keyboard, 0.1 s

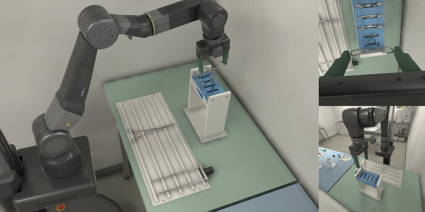R 192 777 971, 11 99 10, 93 -14 33, 87. Base. Camera 1142, -1 72 70, 100 1 0

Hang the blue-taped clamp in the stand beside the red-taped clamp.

> d5 f19 w1 k1 j2 x1
